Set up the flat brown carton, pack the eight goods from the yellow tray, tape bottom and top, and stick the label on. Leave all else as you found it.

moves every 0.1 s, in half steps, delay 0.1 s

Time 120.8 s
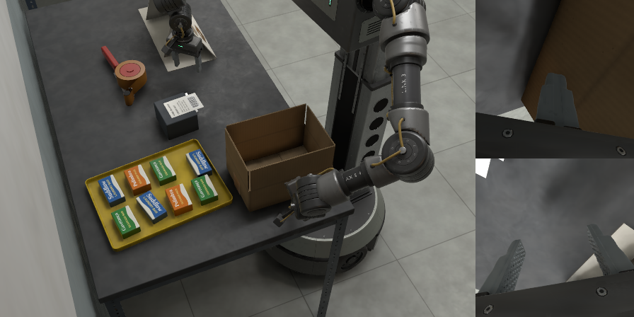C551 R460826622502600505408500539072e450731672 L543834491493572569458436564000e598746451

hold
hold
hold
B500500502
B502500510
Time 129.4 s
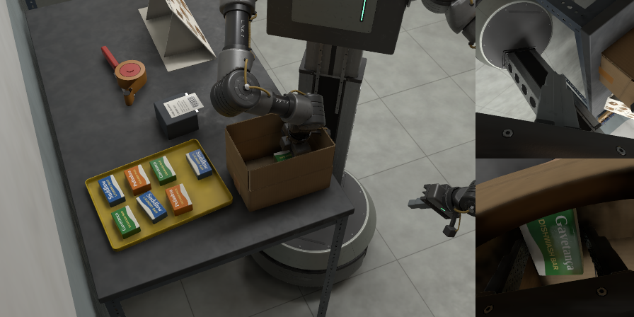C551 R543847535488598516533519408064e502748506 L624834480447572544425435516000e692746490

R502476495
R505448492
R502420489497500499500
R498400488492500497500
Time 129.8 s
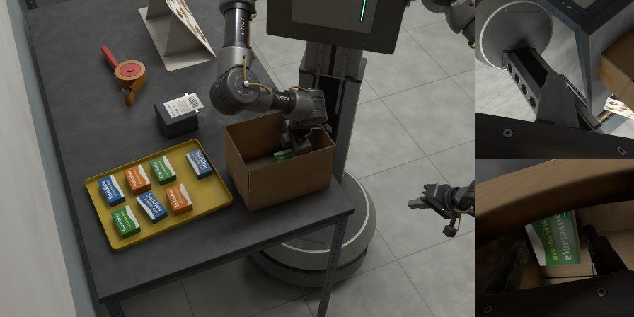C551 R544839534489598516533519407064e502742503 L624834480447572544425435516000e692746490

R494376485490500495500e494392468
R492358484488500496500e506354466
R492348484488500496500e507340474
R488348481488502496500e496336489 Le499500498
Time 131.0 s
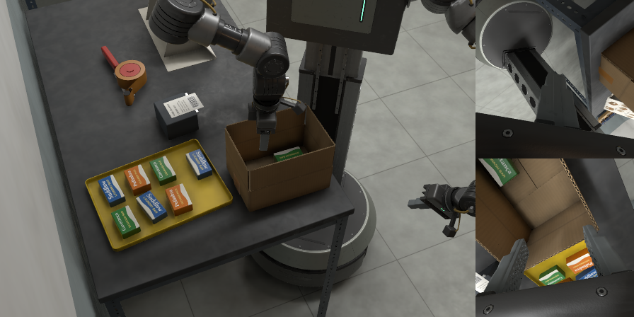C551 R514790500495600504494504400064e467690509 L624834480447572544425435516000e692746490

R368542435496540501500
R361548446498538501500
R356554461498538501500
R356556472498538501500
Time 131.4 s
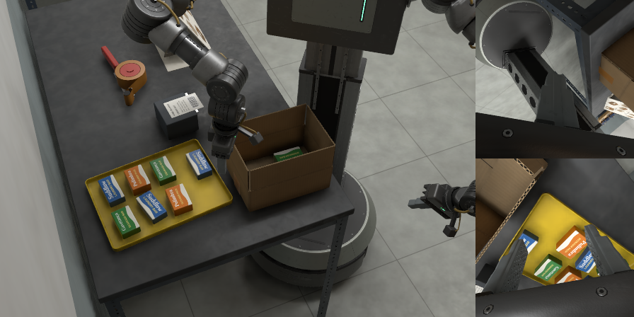C551 R488799490496600505469503405067e450697518 L624834480447572544425435516000e692746490

R356560487496538501500
R358562499496538501500
R359566512496538501500e441540557
R362566521498536501500e451542556
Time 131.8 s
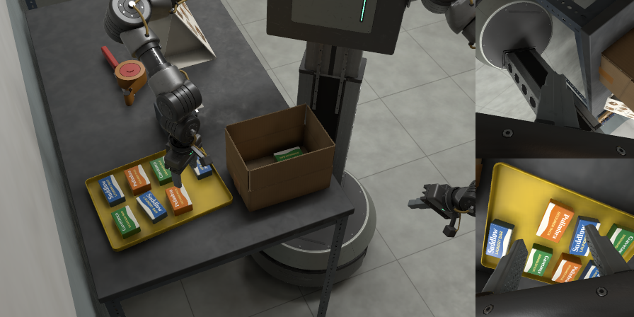C551 R460811489497600504445502416067e437706529 L624834480447572544425435516000e692746490

R369566533499536503500e451556562
R378564541499536503500e455558562
R402558540497534503500e466546552
R431546531496528501500
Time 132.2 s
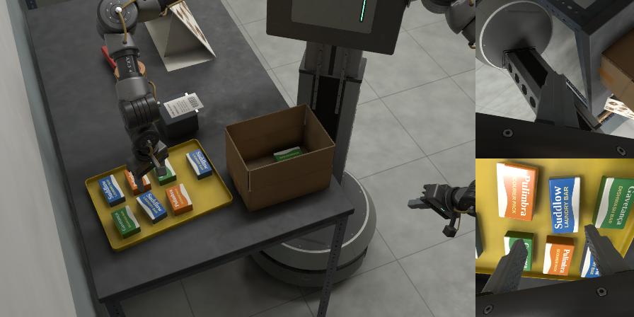C551 R436823496497600505427501432067e429715540 L624834480447572544425435516000e692746490

R466528517498518501500
R488510507
hold
hold
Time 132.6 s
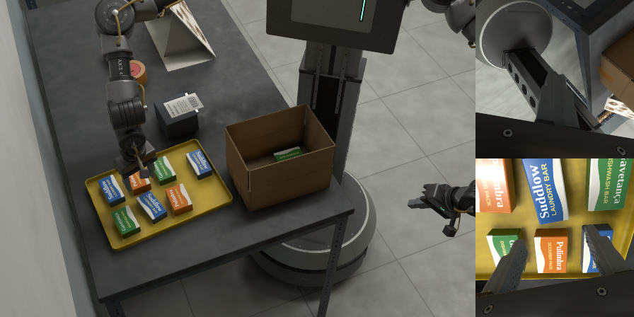C551 R432827498497600504422500438067e428718542 L624834480447572544425435516000e692746490

hold
R509520490500502500500
R517542478500504500500
R525570471500506500500
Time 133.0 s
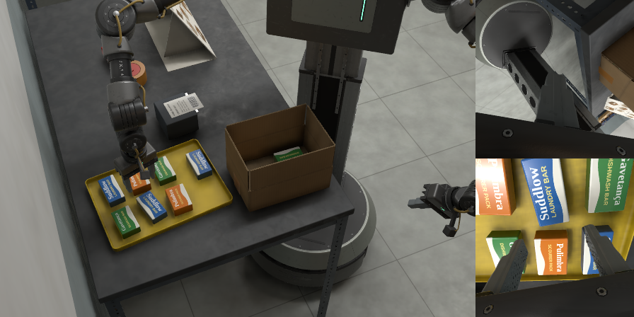C551 R433830497497600504421500439067e430721540 L624834481447572544425435516000e692746490

R523580472500506500500
R516574481
R506558493
R500546500
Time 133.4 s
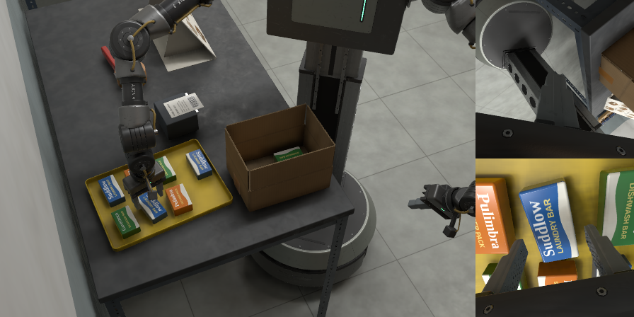C551 R437843492497600505419501441067e436730535 L624834480447572544425435515000e692746490

R499540503
R500526500
hold
hold
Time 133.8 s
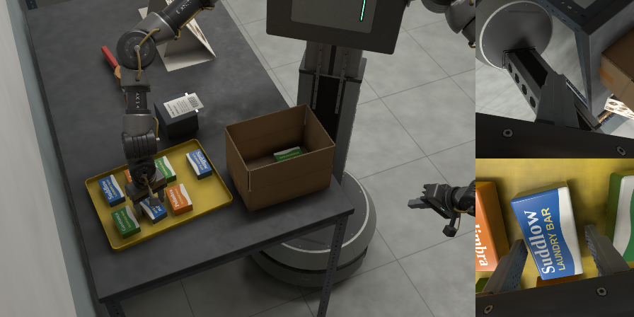C551 R437850493497600504419500441067e439736533 L624834480447572544425435516000e692746490

R500498500500500500475
hold
hold
hold
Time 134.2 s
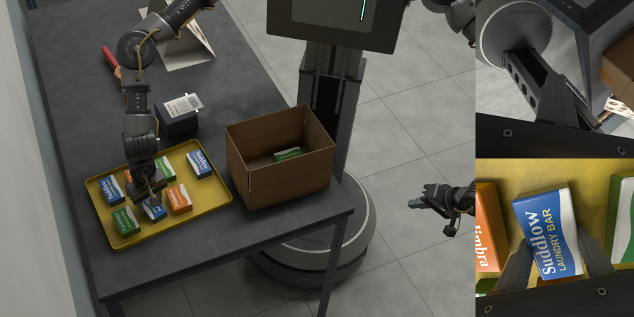C551 R437849493497600504419500441050e439736533 L624834480447572544425435516000e692746490

hold
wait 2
R500474500
R502444499e478452509
R514406497498490501500e468422510
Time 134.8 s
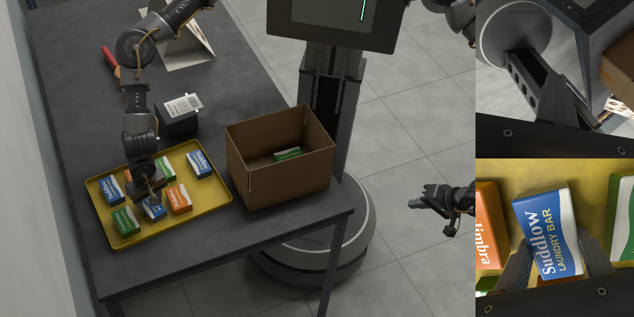C551 R437845492497600504419500441050e437732534 L624834480447572544425435515000e692746490

R533390496500480500500
R564382493499470498500
R590386489499466498500
R610396492499462498500
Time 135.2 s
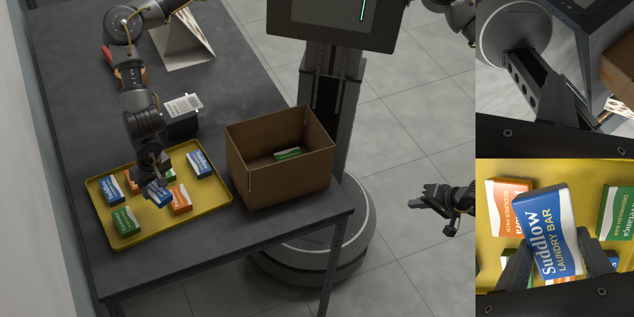C551 R447824491497600502430499428050e433717535 L624834480447572544425435516000e691746490

R623404495499460498500e520434469
R628414504500460500500
R633422511500462500500
R636428518500460500500
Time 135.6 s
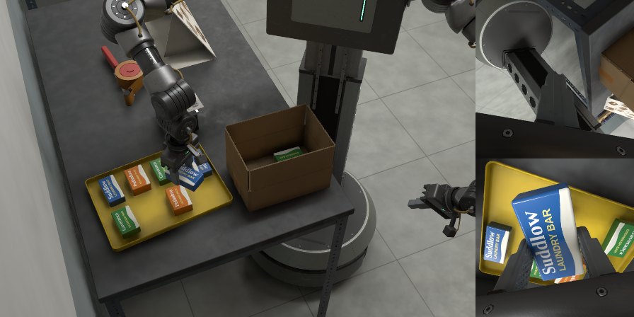C551 R471807491496600500451498413050e438705528 L624834480447572544425435516000e691746490

R638432524499460498500
R641438531497458499500e566456444
R641444538498458501500e583456438
R640452547500458500500e593460436
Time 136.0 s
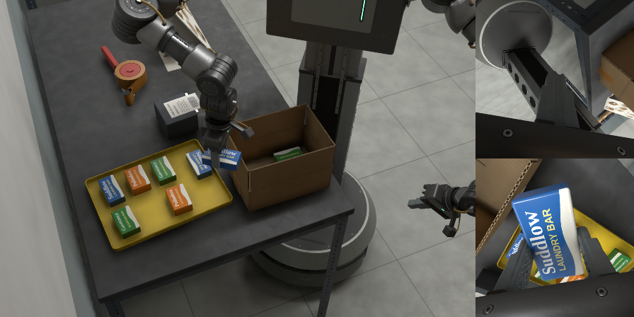C551 R497795496496600497477496403050e450697518 L624834480447572544425435516000e692746490

R641456553500458500500
R639468560500456500500
R636482570498454501500e644470440
R632504575498452501500e663478445
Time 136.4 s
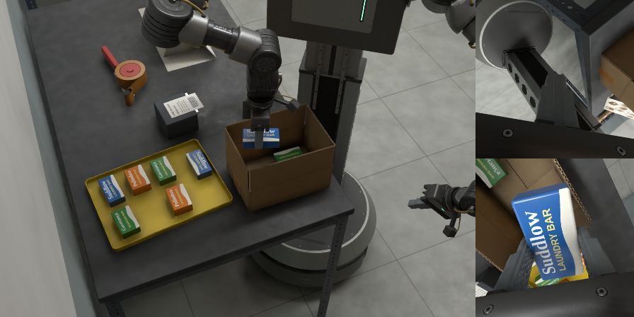C551 R523788507497600495505496400050e472691506 L624834480447572544425435515000e692746490

R619530576499452503500e666506453
R589576558498460501500e627570464
R553616531496472500500e582618475
R523644508492486497500e532650490
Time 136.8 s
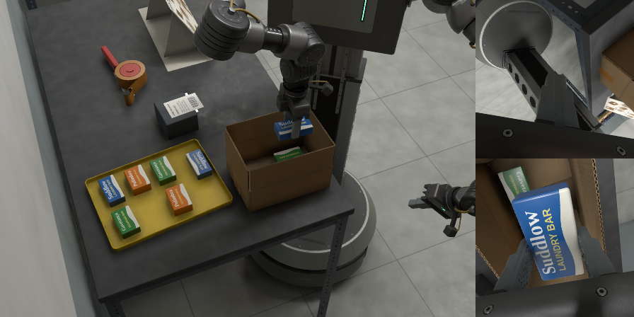C551 R542801518497600493532494405050e498701498 L625834480446572544425435516000e692746490

R510650498490494497500e507658502
R507644495490500495500e495646515
R509632495490500497500e492628523
R508606493490502497500e485608527
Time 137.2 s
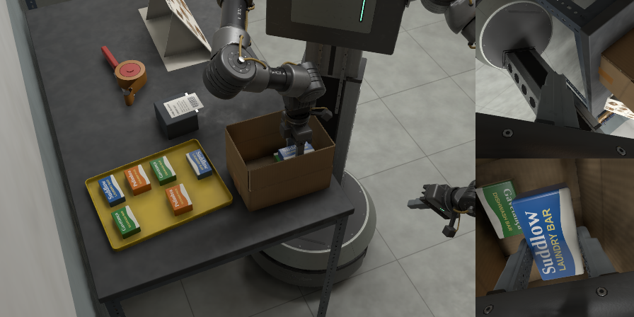C551 R544828517499599487534488407050e499729500 L624834480447572544425436516000e692746490

R508584493490502497500e485588527
R506566493490502497500e480576527
R504556494492500497500e477570530
R503546497495500498500
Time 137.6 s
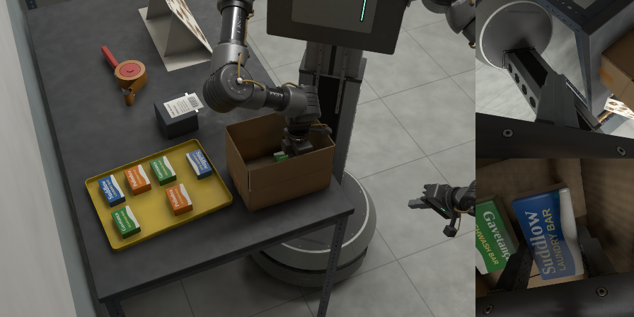C551 R547843516501598482534482408050e497745505 L624834480447572544425435516000e692746490

R499534498497500499510
R500520500499500498508
hold
R498502501500500500500
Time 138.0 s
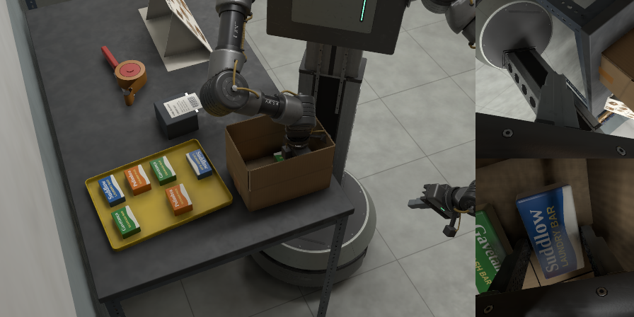C551 R547847516502598480534481408058e495749507 L624834480447572544425435516000e692746490

hold
hold
hold
R500476504
R499448509
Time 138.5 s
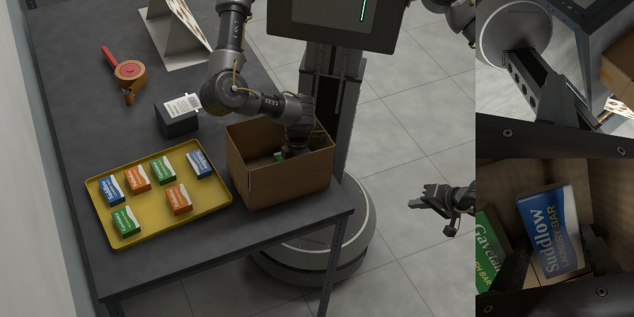C551 R546846516501598481534481408058e495749507 L624834480447572544425435516000e692746490

R497420510503500501500
R492402507505500502500
R489378504510500505500e522374457
R484360504513500506500e523344459
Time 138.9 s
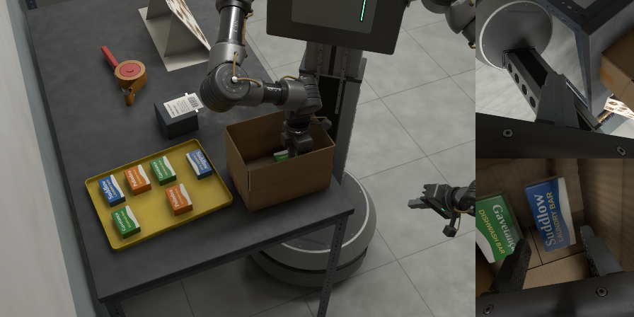C551 R545828518501599483534484407058e497735501 L624834480447572544425435516000e692746490

R484348502514500508500e523312465
R480350503516498507500e504320488
R470356488513482506500e468332506
R454372471508464505506
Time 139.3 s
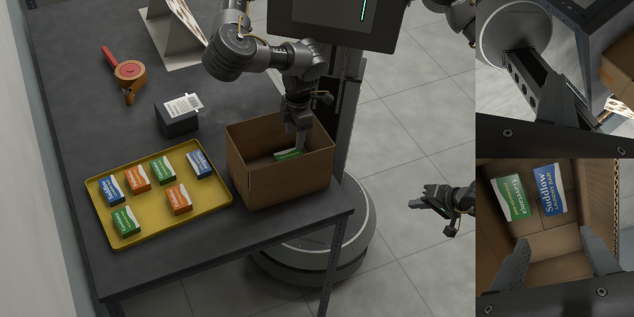C551 R542803518497600491535492407058e499708497 L624834480447572544425435515000e691746490

R427412438505446502500
R401460416505434502500
R381504409505430502500
R375528415503432503505
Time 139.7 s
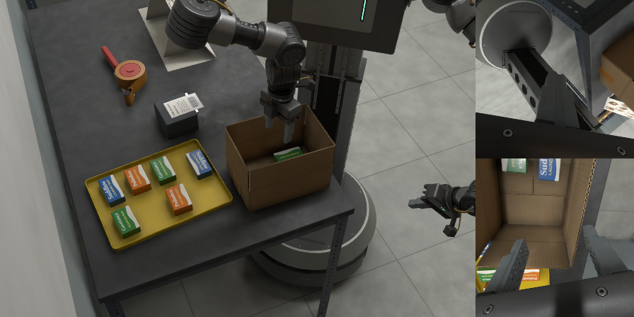C551 R525789504498600494571497429064e473691505 L624834480447572544425435516000e692746490

R371544428501432502500e385530553
R374552440501436502500e402532551
R372562451499436503500e413536551
R368568459498438501500e423540551
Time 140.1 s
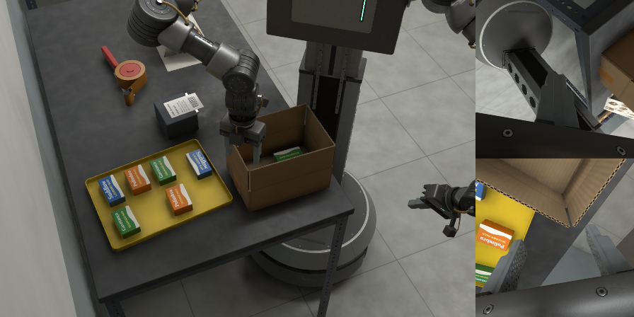C551 R503797493499600495592499461069e457695513 L624834480447572544425435516000e692746490

R366576470498438501500e425550557
R367578477498438501505e430562557 Le505508502
R373580489499438503500e438568556 Le501504502
R381576497499440503500e451564551
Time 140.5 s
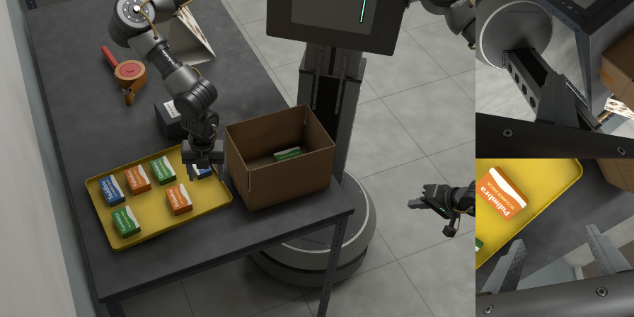C551 R478812487501600495600499502069e443705524 L624834480447572544425435516000e692747490

R406572506499446503500e465558542
R436558507498454501500e477550530
R469534503498472501500e486532520
hold
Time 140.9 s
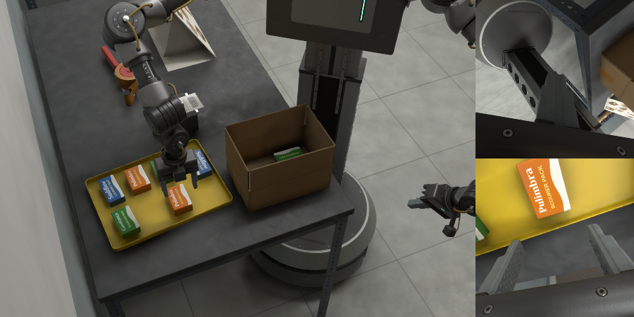C551 R460825488502600495593500537074e435717533 L624834480447572544425435516000e692747490

hold
R502498499500500500500
hold
hold
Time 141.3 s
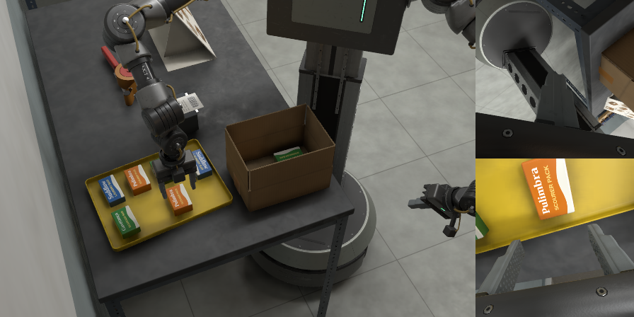C551 R461825488502600495593500537074e434718533 L624834480447572544425435516000e692747490

R494520517
R490540534500498500500
R484566547500496500500
R485578544
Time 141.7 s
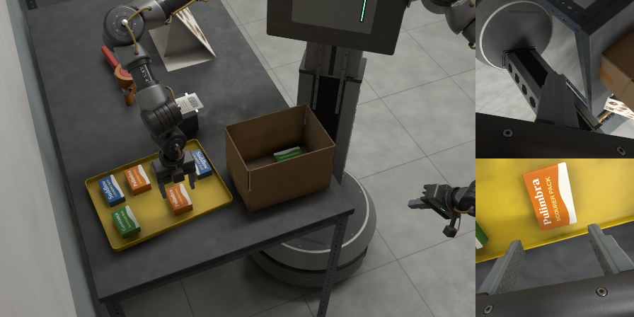C551 R459831493502600495592500539074e433722536 L624834480447572544425435516000e692747490

R489576532
R496562512
R500550500
R502542499
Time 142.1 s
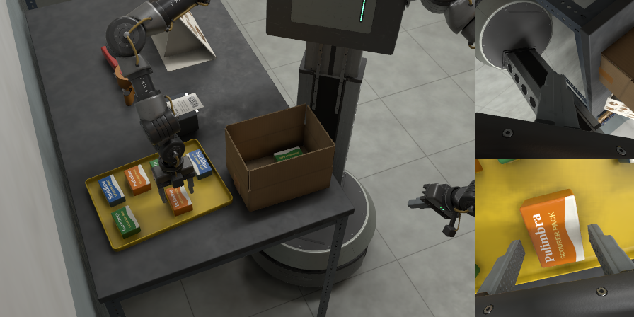C551 R457844497502600495592500539074e433729537 L624834480447572544425435516000e692747490

R501526502
hold
hold
R500498500500500500476
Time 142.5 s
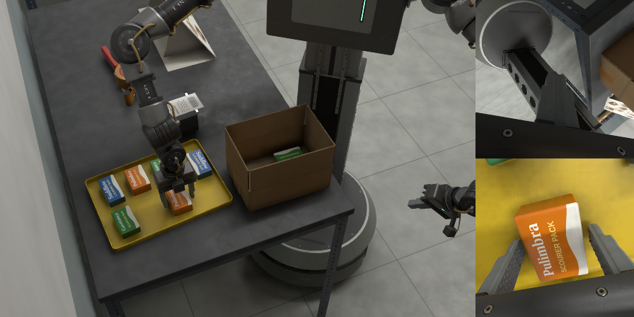C551 R458848497502600495592500539074e435733537 L624834480447572544425435516000e692747490

hold
hold
hold
hold
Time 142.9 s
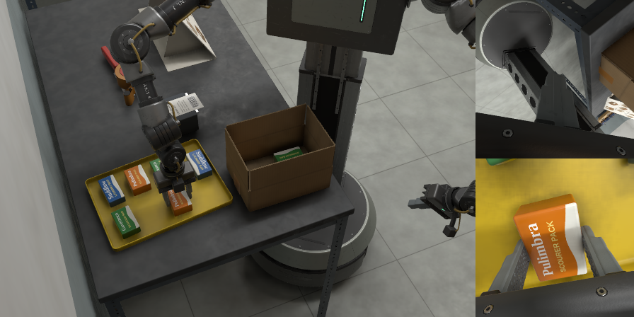C551 R458848497502600495592500539057e435733537 L624834480447572544425435516000e692747490

hold
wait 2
R500474500
R502444499500498500500
R509408495498488501500e480432503
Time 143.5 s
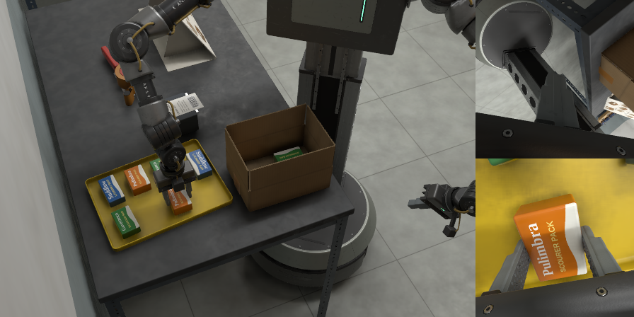C551 R458843497502600495592500539057e434730537 L624834480447572544425435515000e692747490

R523390493500476500500
R546378486500462500500
R570378481501454502500
R592382482501446502500
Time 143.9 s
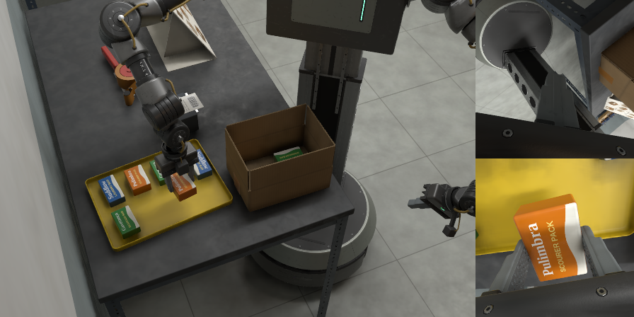C551 R465821495503600494581501558057e432714536 L624834480447572544425435516000e692747490

R602388486501444502500
R611398498502440499500e550422446
R618404506500438500500e556424446
R621412520500436500500
